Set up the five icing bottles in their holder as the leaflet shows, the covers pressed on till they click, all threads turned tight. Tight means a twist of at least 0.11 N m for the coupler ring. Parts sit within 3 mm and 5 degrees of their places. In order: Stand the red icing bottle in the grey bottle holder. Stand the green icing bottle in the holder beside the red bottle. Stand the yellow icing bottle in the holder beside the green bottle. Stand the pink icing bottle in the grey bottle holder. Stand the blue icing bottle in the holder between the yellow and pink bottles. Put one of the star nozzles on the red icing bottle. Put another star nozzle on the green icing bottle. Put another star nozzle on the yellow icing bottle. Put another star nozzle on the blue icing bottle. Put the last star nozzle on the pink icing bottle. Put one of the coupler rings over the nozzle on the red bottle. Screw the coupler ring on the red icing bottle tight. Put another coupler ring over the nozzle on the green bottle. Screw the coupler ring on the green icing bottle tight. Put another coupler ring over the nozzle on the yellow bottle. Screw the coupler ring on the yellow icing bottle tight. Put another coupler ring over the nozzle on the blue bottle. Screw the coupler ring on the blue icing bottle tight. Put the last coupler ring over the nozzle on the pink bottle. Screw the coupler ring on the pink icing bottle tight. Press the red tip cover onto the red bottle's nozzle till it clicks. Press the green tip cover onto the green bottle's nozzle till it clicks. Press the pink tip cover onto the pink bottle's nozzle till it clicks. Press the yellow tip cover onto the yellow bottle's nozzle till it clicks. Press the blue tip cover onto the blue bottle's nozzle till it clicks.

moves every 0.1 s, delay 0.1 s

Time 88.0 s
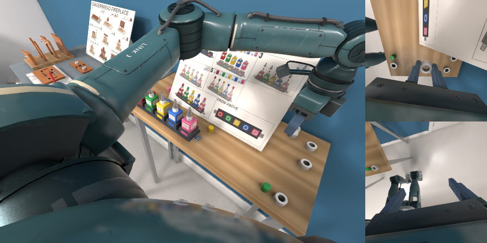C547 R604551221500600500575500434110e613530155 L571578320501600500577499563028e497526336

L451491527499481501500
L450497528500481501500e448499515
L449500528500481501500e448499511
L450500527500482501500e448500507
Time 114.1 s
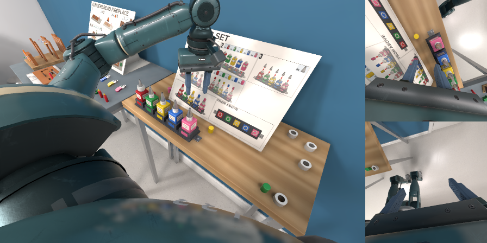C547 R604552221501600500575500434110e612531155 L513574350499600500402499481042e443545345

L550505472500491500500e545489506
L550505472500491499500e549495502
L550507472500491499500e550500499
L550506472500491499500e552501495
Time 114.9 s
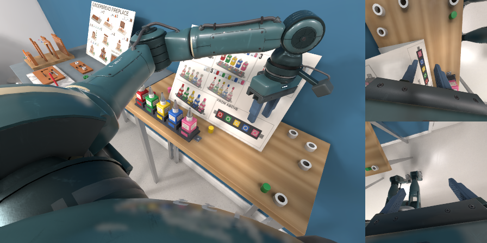C547 R604552221501600500575500434110e612530155 L555579327499600500410499456042e484539344

L550509472500491499500
L549512473501492499500
L545520474501492500500
L540530477500491500500e535510471
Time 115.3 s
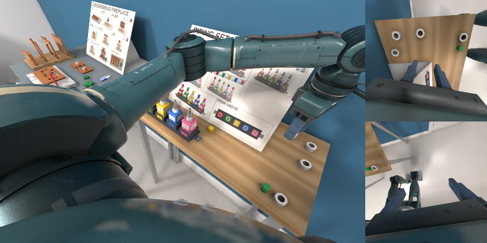C547 R604552221501600500575500434110e612530155 L576582315500600500416500445042e504540333

L530537483500493499500e525515477
L518538491500495499500e512518486
L508529497e505514493
L502515500e502506498
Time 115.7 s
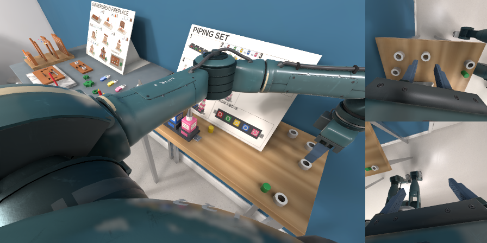C547 R604551221501600500575500434110e612530155 L589596308500600500423500437042e516545323

L500504500
hold
hold
L500509500
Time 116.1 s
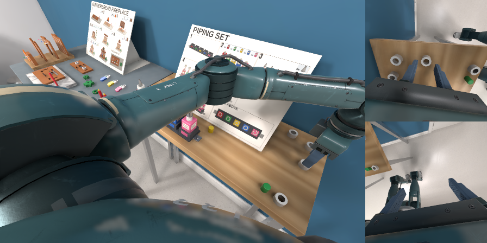C547 R604552221501600500575500434110e613530155 L590600308500600500423500436042e516547323

L500518500
L500520499
L500515499
L500509500
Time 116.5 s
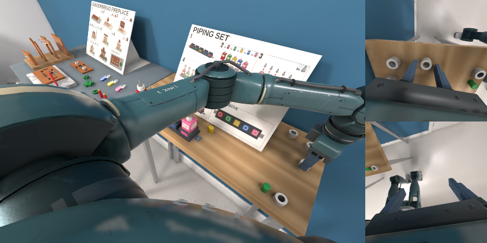C547 R604552221500600500575500434110e612530155 L590605308500600500423500436042e516550322

hold
L500500500500499499500
hold
L500500500500500500500
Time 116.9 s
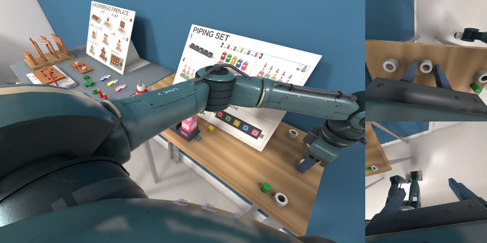C547 R604552221500600500575500434110e612530155 L590607308501600500423500436042e516551322

hold
hold
L500500500500500500481
hold
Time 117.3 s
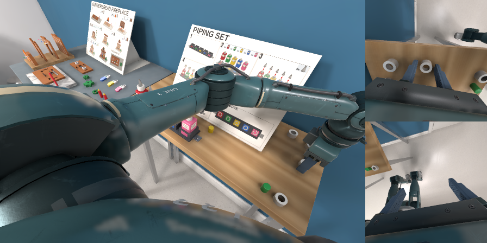C547 R604552221500600500575500434110e612530155 L590607308501600500423500436042e516551322

hold
hold
L500497500500499500500
L499485500500492500500
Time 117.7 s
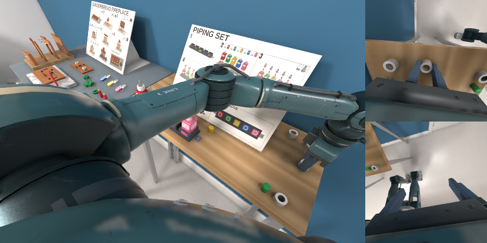C547 R604552221501600500575500434110e613530155 L590607308501600500423501436028e516551322

L498470501500483500493
L492458505500470500504
L484454509500459500500e488477515
L473458514500454500500
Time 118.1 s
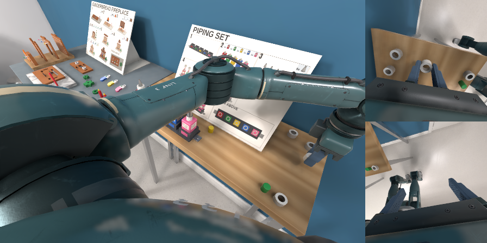C547 R604552221500600500575500434110e612530155 L589597308501600500441501419028e515547324

L464467519500453501500
L458478523499452501500
L454487525499452501500
L452493525499452501500e454501525
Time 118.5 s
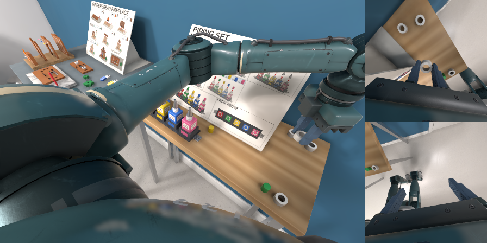C547 R604551221500600500575500434110e613530155 L575582315501600501504501400028e503541334

L452496525499452501500e452499522
L452497526500452501500
L451497526500452501500
L451496526500452501500
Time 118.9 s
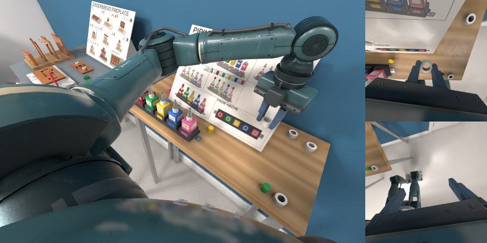C547 R604552221500600500575500434110e612530155 L555580326501600501567500426028e483541344

L452496526499453500500
L452497525499453500500
L452497525500452501500e449497501
L451496526500452501500e450495497
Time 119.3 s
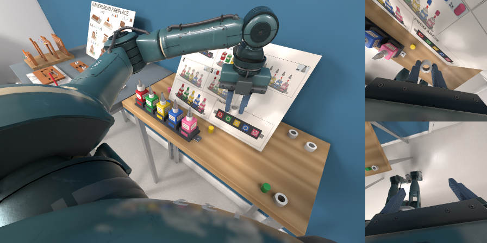C547 R604552221500600500575500434110e612530155 L534578337501600500599499485028e462542347

L452496526500453501500e451495495
L452497525500453500500
L452496526500452500500
L452494526500452500500
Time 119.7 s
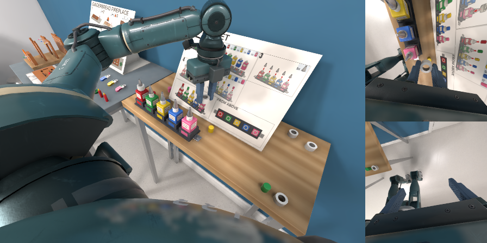C547 R604551221500600500575500434110e613530155 L514576347500600500585500552028e441540345

L452496525499453501500
L452496526500453501500
L452497526500453501500
L451498526500453500500
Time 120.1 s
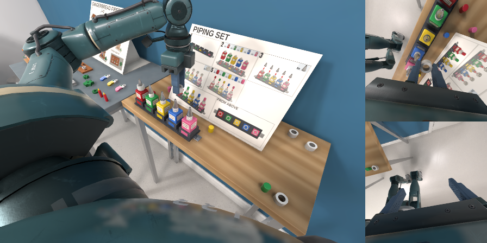C547 R604551221500600500575500434110e613530155 L493574358501600499533500595028e424539338

L453500525500456500500
L461503521501468501500
L470506516500482501500
L484505508500493500500
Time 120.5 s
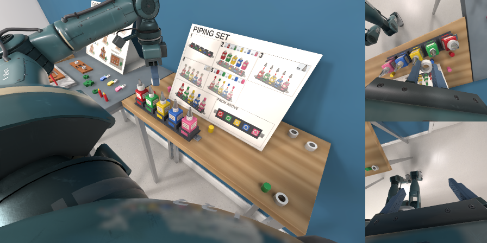C547 R604551221500600500575500434110e613530155 L474574368501600500473501596028e412539331

L494502503
hold
hold
L500510499501500501500
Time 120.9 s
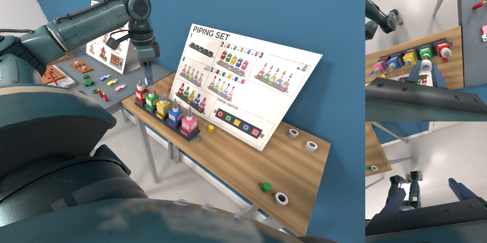C547 R604551221500600500575500434110e613530155 L470576370501600500467501594028e410539329

L500520499
L500522499
L500518500
L500515500
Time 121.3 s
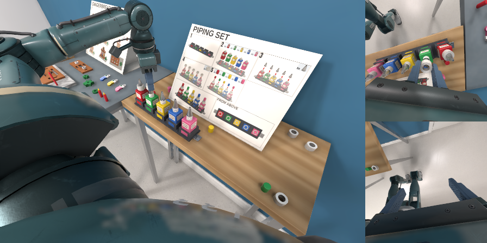C547 R604551221500600500575500434110e613530155 L470582370500600500466500594028e409540328

L500511500
L500506500
hold
hold
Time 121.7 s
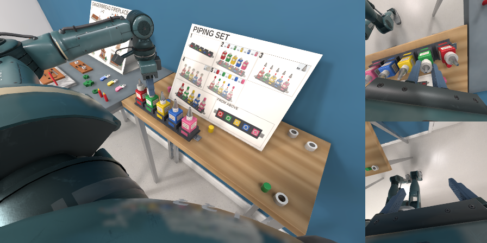C547 R604551221501600500575500434110e613530155 L470586370500600501466500594028e409540328

L500501500500523501500
L500502500500547501500
L500502500500558501500
L500502500500558501500
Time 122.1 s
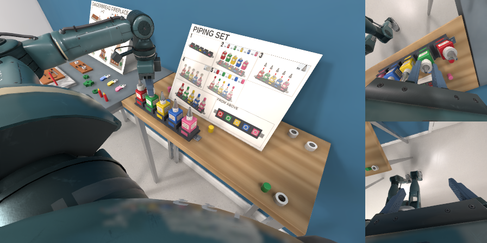C547 R604551221501600500575500434110e613530155 L470586370500600501497499600028e409540328

L500502500500558500500
L500502500500559500500
L500502500500559500500
L500502500500559500500
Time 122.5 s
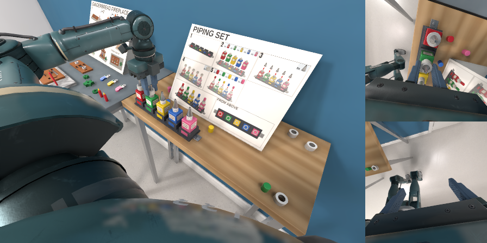C547 R604551221500600500575500434110e613530155 L470586370500600501572499569028e408540328

L500502500500559500500
L500502500500559500500
L500502500500559500500
L500502500500559500500
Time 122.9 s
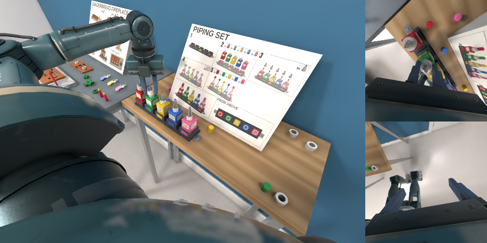C547 R604551221500600500575500434110e613530155 L470586370501600501600499492028e408540327

L500502500500559500500e499497499
L500502500500556500500
L500502500500543500500
L500501500500529500500
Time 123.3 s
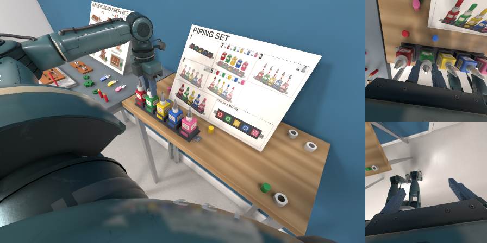C547 R604552221501600500575500434110e613530155 L470587370501600501562500421028e408540327

L500501500500522500500
L500501499500520500500
L500501499500520500500
L500501500500522500500
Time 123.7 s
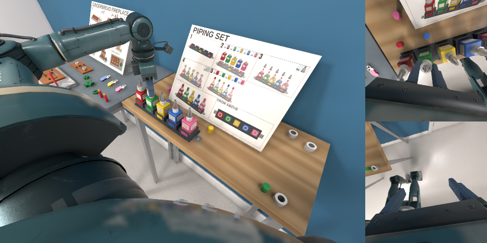C547 R604552221500600500575500434110e612531155 L470587370501600501529500404028e408540327

L500502500500535500500
L500502500500549500500
L500502500500557501500
L501502500500559501500
